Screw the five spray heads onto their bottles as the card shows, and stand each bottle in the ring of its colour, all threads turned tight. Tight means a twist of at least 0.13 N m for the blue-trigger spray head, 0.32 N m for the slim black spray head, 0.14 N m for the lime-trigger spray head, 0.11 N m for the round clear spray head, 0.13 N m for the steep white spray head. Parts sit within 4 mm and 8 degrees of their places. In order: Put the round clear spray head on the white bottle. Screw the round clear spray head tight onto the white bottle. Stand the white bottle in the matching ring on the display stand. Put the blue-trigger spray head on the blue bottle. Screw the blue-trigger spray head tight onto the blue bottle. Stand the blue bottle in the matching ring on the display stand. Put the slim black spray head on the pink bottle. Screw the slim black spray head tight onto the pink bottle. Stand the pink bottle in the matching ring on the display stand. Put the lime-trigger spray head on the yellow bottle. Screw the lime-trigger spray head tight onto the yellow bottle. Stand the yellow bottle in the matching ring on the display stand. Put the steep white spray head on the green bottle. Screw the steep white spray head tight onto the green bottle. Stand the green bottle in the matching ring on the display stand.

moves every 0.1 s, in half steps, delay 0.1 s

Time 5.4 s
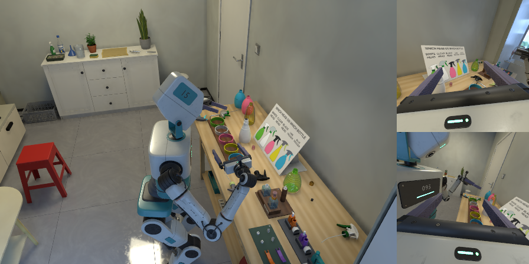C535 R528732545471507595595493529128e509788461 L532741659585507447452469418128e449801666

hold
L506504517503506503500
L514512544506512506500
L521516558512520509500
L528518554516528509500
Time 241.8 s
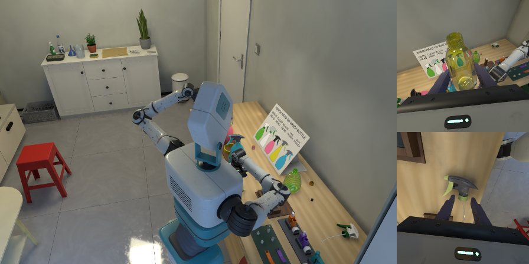C535 R541804554494597525402499480050e581741471 L537702578583556499498500400069e417704577

R500518500
hold
hold
R500500500500500500495
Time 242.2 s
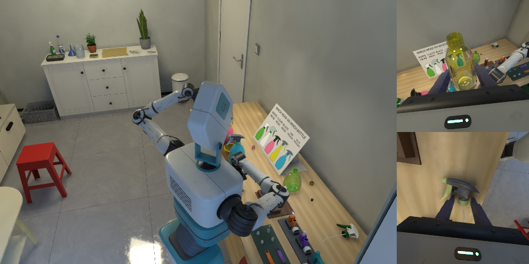C535 R541809554494597525402500480050e580743471 L537702578583556499498500400069e417704577

hold
R500500500500500500495
hold
R500498500500500500495
R500498500500500500495
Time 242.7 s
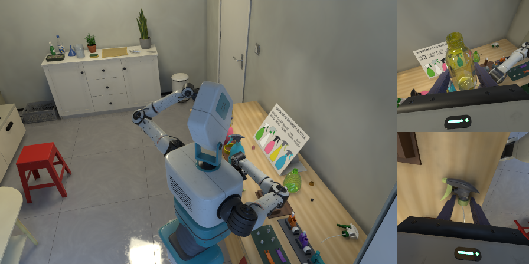C535 R541809554494597525402499480045e580743471 L537702578583556499498500400069e417704577

hold
R500500500500500500495
R500500500500500500495
R500500500500500500495
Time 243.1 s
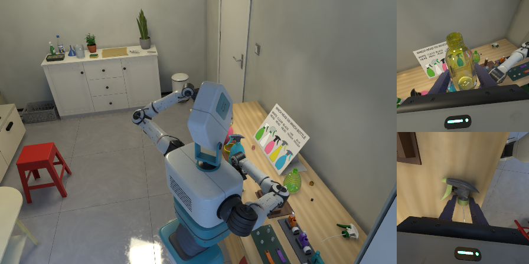C535 R541808554494597525402499480040e580743471 L537702578583556499498500400069e417704577

hold
R500500500500500500495
R500500500500500500495
hold
R500500500500500500495
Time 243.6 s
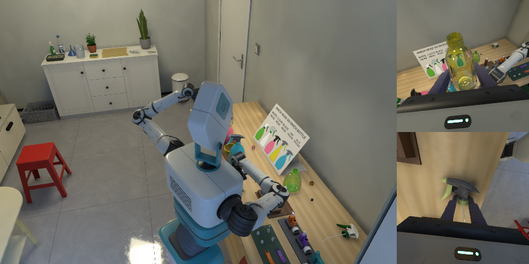C535 R541808554494597525402499480035e580743471 L537702578583556499498500400069e417704577

hold
R500500500500500500495
hold
hold
hold
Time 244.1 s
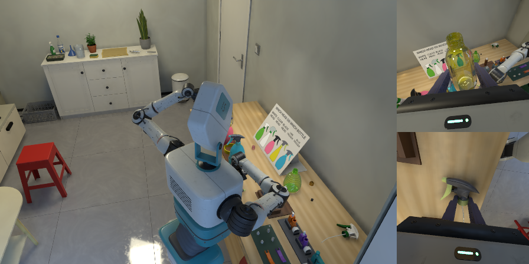C535 R541808554494597525402499480031e580743471 L537702578583556499498500400069e417704577

hold
R500500500500500500504
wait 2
R500468500
R500436500501502502500
R502420493498508507500
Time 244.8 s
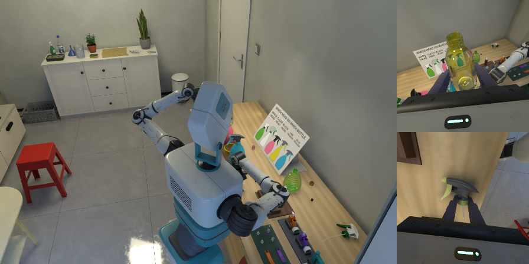C535 R541806554494597525402500480031e581742471 L537702578583556499498500400069e417704577

R502420489494514513500
R503434484492520518500
R502452482489526523500
R503460480490528525500
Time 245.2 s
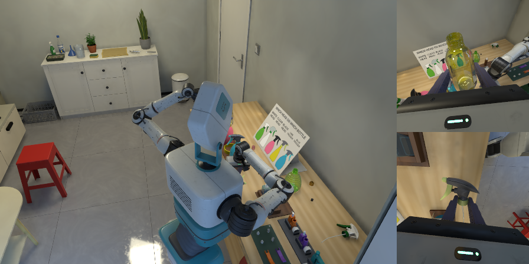C535 R542789552488597523401490490031e584735471 L537702578583556498498500400069e417704577

R503462480490526525500
R503462480489526523500e510508486
R502460482489526523500
R502460482489526523500
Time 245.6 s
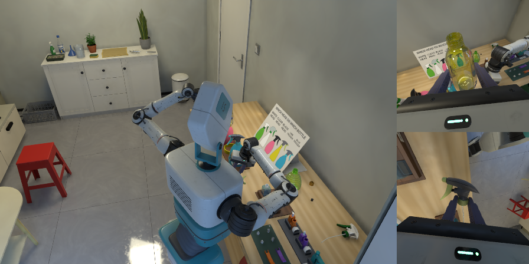C535 R543781547475595519405472511031e588736467 L537702578583556499498500400069e417704577

R504460482490528525500
R502460482490528525500
R502460482490526525500
R502458482489526523500
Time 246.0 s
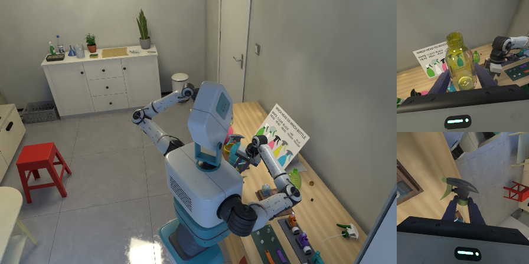C535 R543772543462590519416458533031e591736464 L537702578583556498498500400069e417704576

R504458482489526523500
R504458482490526525500
R505458483490526525500
R503458486490526525500
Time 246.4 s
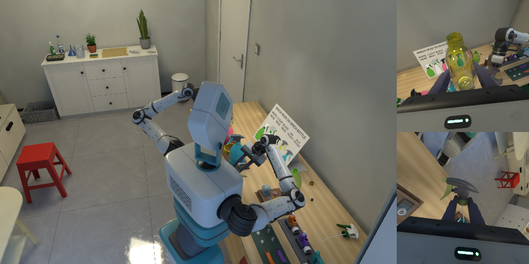C535 R544763539450584521433447552031e594737459 L537702578583556498498500400069e417704576

R503458486490526525500
R506458487490528525500
R507458489490528525500
R506456494492526524500
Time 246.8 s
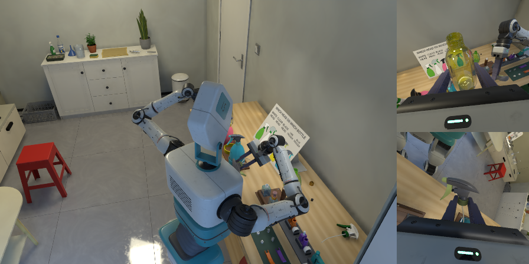C535 R545753536440575526456441568031e596739454 L537702578583556498498500400069e417704576

R507456495492526524500
R509456497492526524500
R510456498494526525500
R511456500494528525500
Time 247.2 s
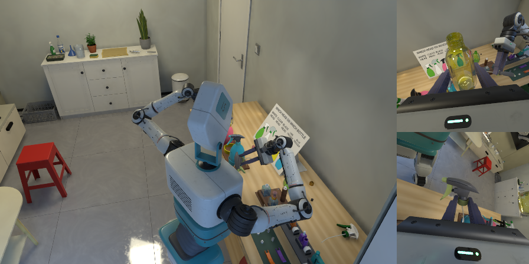C535 R547744535433565535483441578031e598740449 L537702578583556498498500400069e417704577

R510456503494528525500
R512456504494528524500
R513454508494528525500e501512485
R514454510496526525500
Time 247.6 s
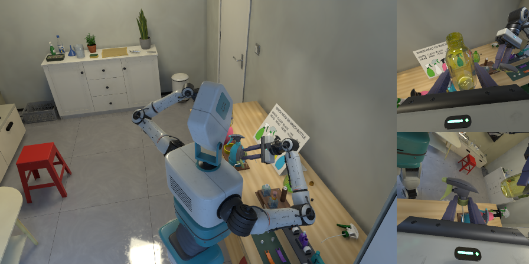C535 R549734535430554547511444582031e600742444 L537702578583556498498500400069e417704577

R514456510496526525500
R516456509496528525500
R517454511496528525500
R517454511496528525500
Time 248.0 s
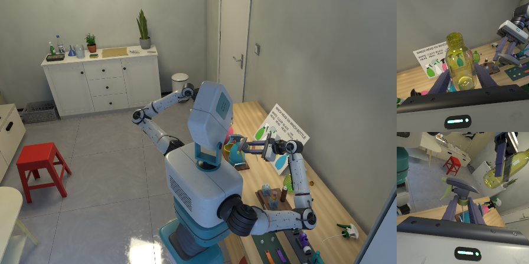C535 R553724537432543560538451579031e600744440 L537702578583556498498500400069e417704576

R517456513496528525500
R517456511498528524500
R517456511498528524500
R519456510496528525500
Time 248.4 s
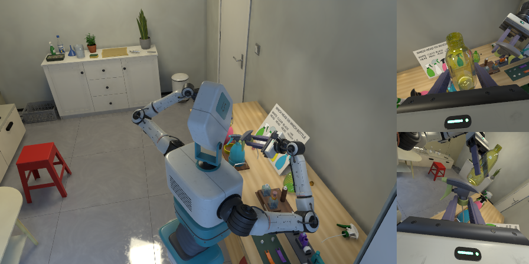C535 R556714540439533572562463569031e602744437 L537702578583556498498500400069e417704576

R520454510496528525500
R519456510496528525500
R519456510496528525500
R520458510496528525500
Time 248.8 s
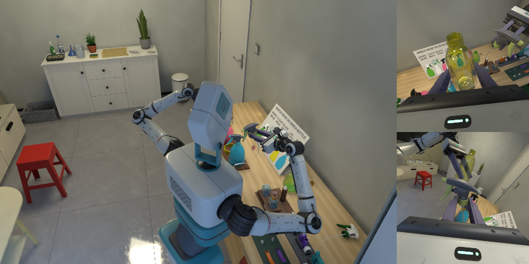C535 R560704542451525583581478555031e603741435 L537702578583556499498500400069e417704576

R520458510496528525500
R518462508496526523500
R513470506498520518500
R508484504499512509500
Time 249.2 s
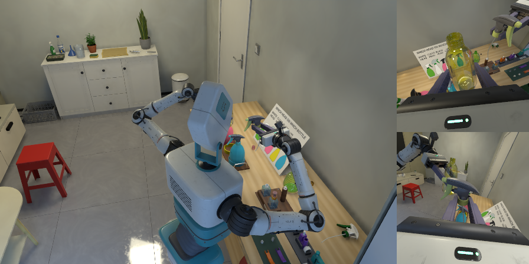C535 R565695544465520591593495537031e605737434 L537702578583556499498500400069e417704576

hold
hold
R500500500
B500500499
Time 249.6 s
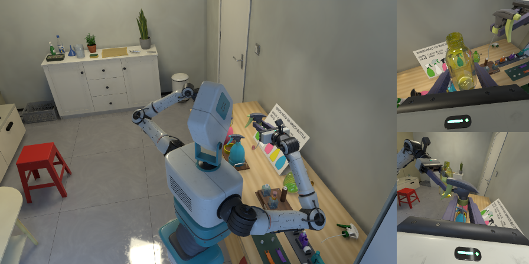C535 R566693545469519593595499532031e605736435 L537702578583556499498500400069e417704576

B499500491
B496500476
R501500497 L501500497 B493500460
B491500447
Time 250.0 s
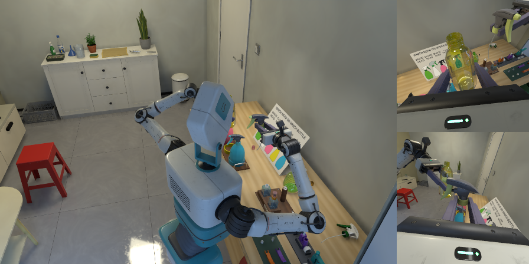C535 R569693541473519594596499528031e604736430 L541702575583556494493500400069e420704578

R501500497 L501500497 B490501437
L502500499 B490501433
B490501434
B491500440
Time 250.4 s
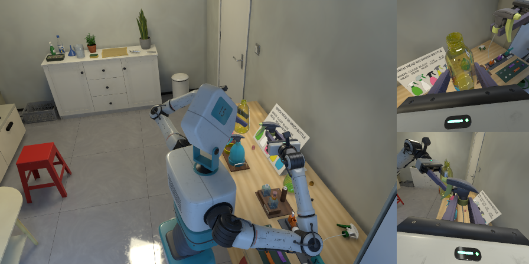C535 R579693521492519598600499509031e593736408 L559702561580556479475500403069e439704587

L500498500 B492500451
B494500465
B497500481
R499500503 L499500503 B495500498
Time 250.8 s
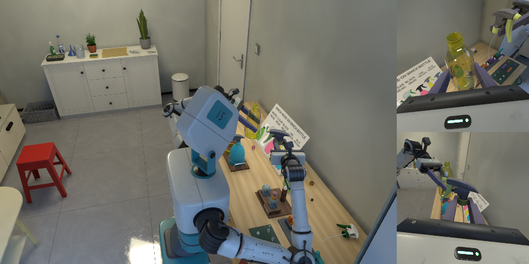C535 R584693507505519598600499495031e581736391 L569702549577556468462500408069e456704591

L499500503 B484500515
B468500530
R490496502500500500500 L490496502 B456499540
L490496502 B452498543
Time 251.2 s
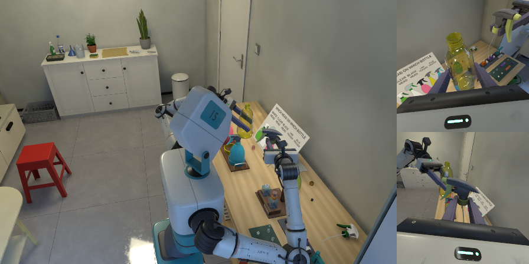C535 R572693511499519598600499501031e576736393 L555702552578556472467499406069e445704589

B458498538
B471499527
L506504500 B489500513
L509504501 B507500512
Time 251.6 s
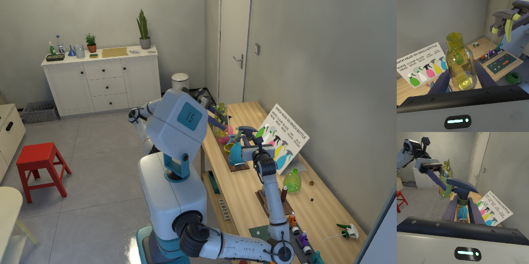C535 R549693515489519598599499511031e565736399 L528702554581555481477500403069e412703579

B523500525
B535501543
L499502504 B543502555
R499500504 B544502558
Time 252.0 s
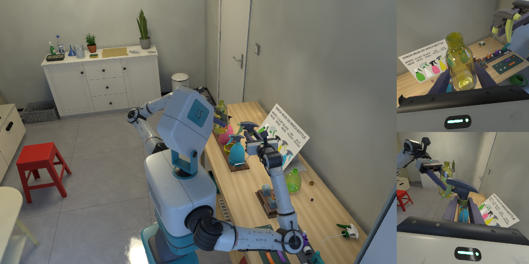C535 R553693528480519596598500520031e576736411 L529702565582556489486500401069e410704578

R499500503 B538502551
B528502537
R496498495 B514501519
L499498496
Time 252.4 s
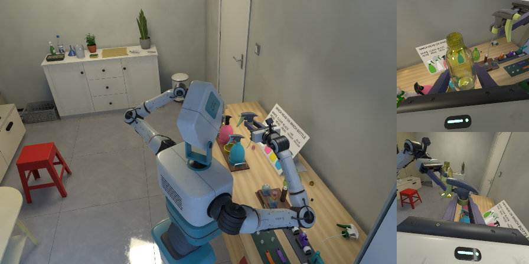C535 R556693548467519592594500534031e596735437 L526702581583556500500500400069e406703577

hold
hold
R503500501
hold
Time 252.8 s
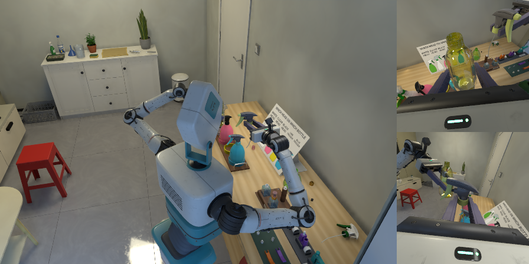C535 R555693547467519592594499534031e596736438 L525702580583556500500500400069e405704577

hold
hold
hold
R499534503 L520526491500504500500
R499570503500498500500 L540554481500506500500
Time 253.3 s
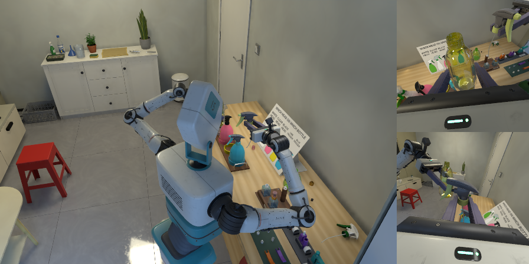C535 R555693547467519592594500534031e596736438 L526702580583556500500500400069e405704577

R499594504 L557572475500508500500
R499600503500498500500 L561578474500510500500
R497586503500498500500 L562582471500510500500
R499564503500498500500 L562582471500510500500
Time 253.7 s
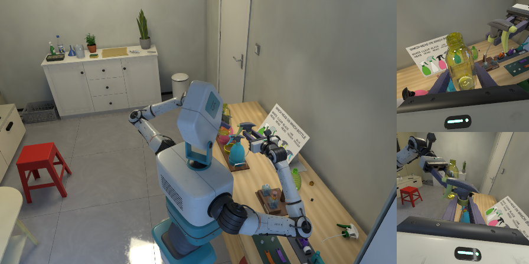C535 R555711548466519592594500535031e593748432 L537717576583556495494500400069e412709583

R501536502 L559582470499508498500
R500512500 L557584469500508500500
L549586465500508500500
L544588463500508500500
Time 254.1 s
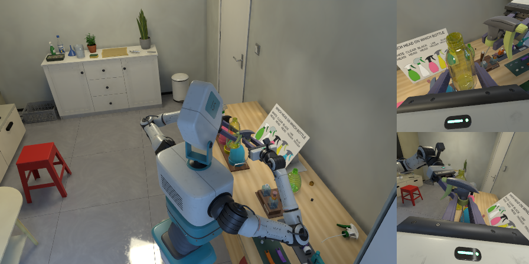C535 R555720548465519592593500536031e590753428 L550735569582556489487500401069e425724589

L536590457500508500500
L529592456500506500500
L521592452500506500500
L516592450502506499500
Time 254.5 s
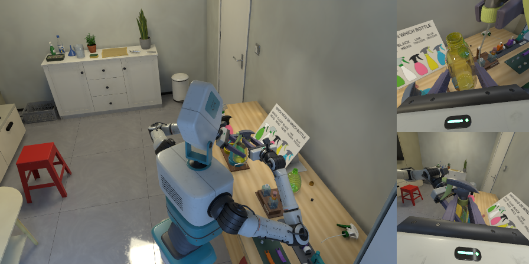C535 R555720548465519592593499536031e591753428 L558755560581556484481500402069e433736589

L511592449502504499500
L509590450500504500500e512550481
L508586457500504500500
L505580466500504500500
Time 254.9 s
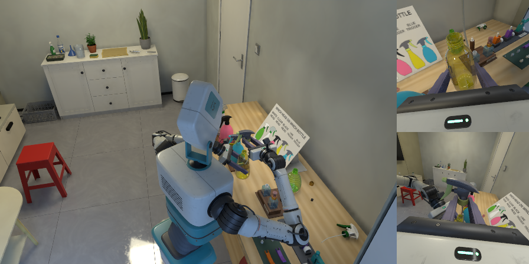C535 R555720548465519592593500536031e591753428 L561775549581555481477500403069e436748585

L502568482
L501556496
L500544500
L500532500
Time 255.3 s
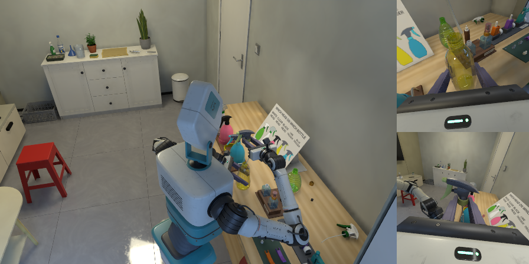C535 R555720548465519592593500536031e591753428 L562790544581555480475500403069e436756581

L500516500
L500506500
hold
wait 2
R504514499
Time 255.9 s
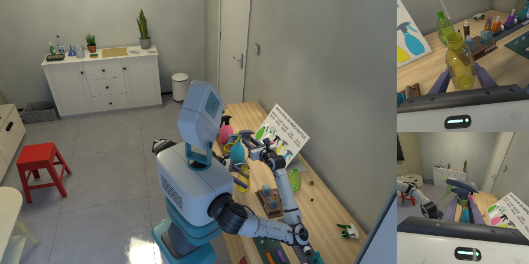C535 R555720548465519592593499536031e591753428 L562794544581555480476500403069e436757580

R508526497
R504528499
R497528499
R489532498
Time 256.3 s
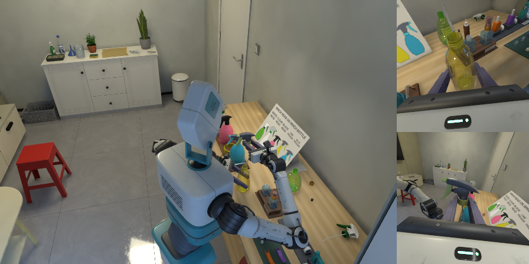C535 R556724548465519592593500536031e589756426 L562794544581555480476500403069e436757580

R483538495
R482544496
R482550496
R487554498
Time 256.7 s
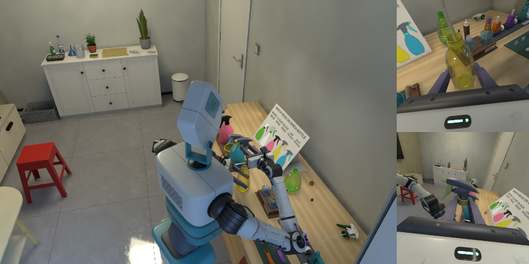C535 R552733547465519592593500536031e586760423 L562794544581555480475500403069e436757580

R493556498
R503556501
R507556502
R510554503
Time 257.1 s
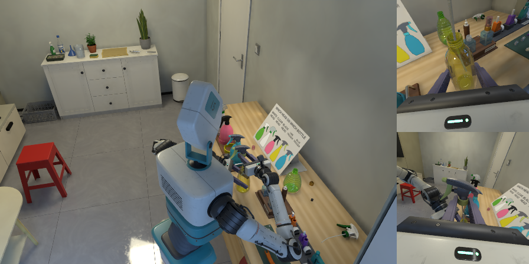C535 R551745547465519592593499536031e582766418 L562794544581555480475500403069e436757580

R510550505
R512546504
R510538503
R504522501
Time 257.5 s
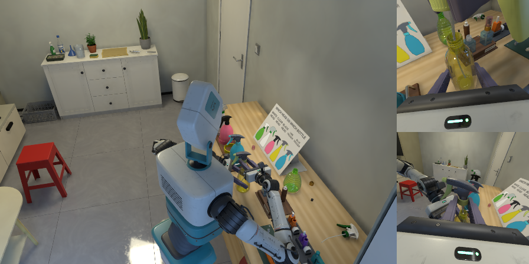C535 R553756548465519592593499536031e580768415 L562794544581555480475500403069e436757580

R502508499
hold
hold
hold
R503512503
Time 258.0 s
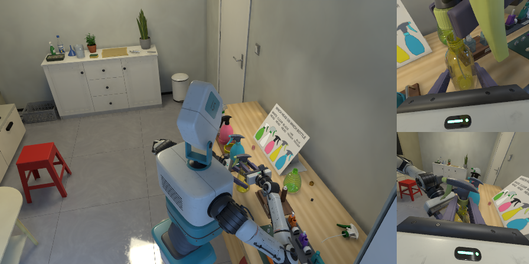C535 R554759548465519592593499536031e579769414 L562794544581555480476500403069e436757580

R508524504
R505524502
R503518501
R500514500
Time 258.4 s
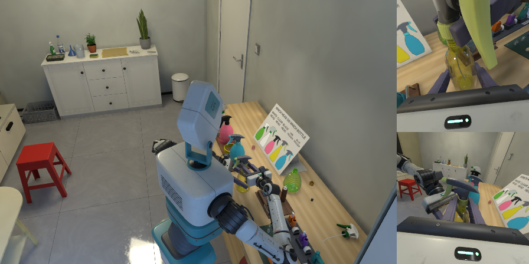C535 R555762548465519592593500536031e578770414 L562794544581555480476500403069e436757580

R500512500
hold
hold
R500504500500500500510
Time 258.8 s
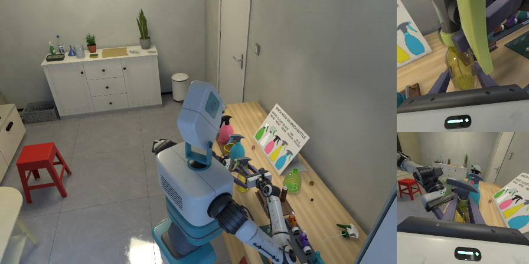C535 R555764548465519592593499536031e577771414 L562795544581556480476500403069e436757580

R500504500500500500507
hold
hold
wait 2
R501496496
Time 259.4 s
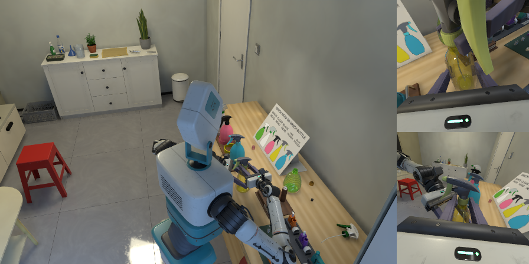C535 R555765548465519592593499536038e577771413 L562795544581556480476500403069e436757580

R511490471
R519482446499498496532
R514468444494490489500
R501456455489482483500
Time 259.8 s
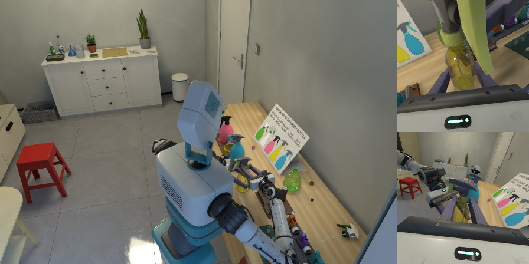C535 R557762540464521591593498537038e578769408 L562795544581556480475500403069e436757580

R493452469488476479500
R487452477486474478500
R486454479485474476500
R486454479487476475500
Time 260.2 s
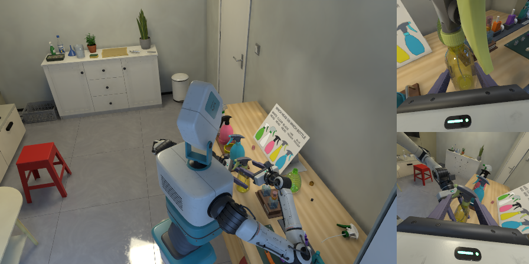C535 R556752534454536581584488553070e587758409 L562795544581555480476500403069e436757580

R487454481487476477500
R487456481486474478500
R490460484485474476500
R491464488487476475500
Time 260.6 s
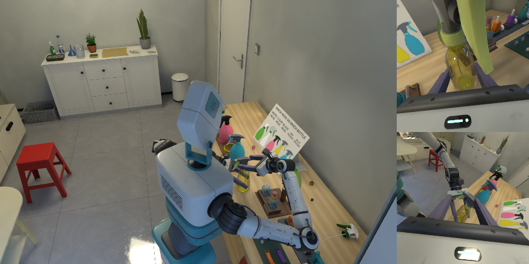C535 R553742529448553567569480569070e595746418 L562795544581555480476500403069e436757580

R492468490487476475500
R494474494487476475500
R496480499487476477500
R497484503487476475500
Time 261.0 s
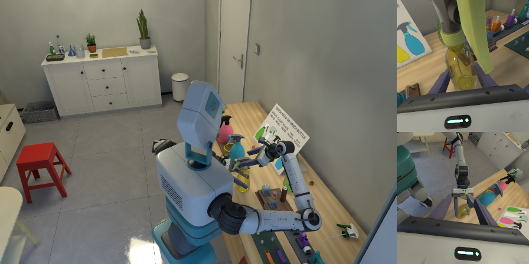C535 R551735527449569551551476583070e599733430 L562795544581555480476500403069e436757580

R498488505487476475500
R499494509489476474500
R503500514489478474500
R504504518489478474500
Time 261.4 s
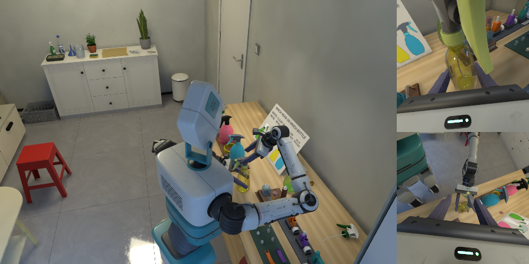C535 R551733529455582535530477593070e598721443 L562795544581555480476500403069e436757580

R506508521489476474500
R507512525489476474500
R508518527490478472500e473448544
R508520529490478472500e470446541
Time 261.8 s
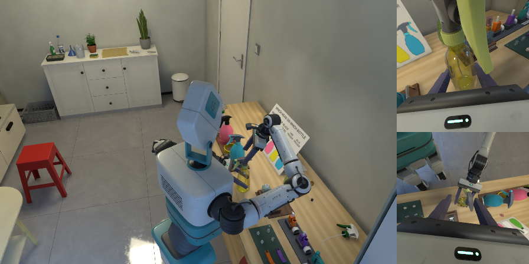C535 R552735534467592520509482598070e593711456 L562795544581555480476500403069e436757580

R509518531490478474500e464452547
R508518533489476474500e458452547
R510520533490476474500e455456546
R510518533490478474500e451464546
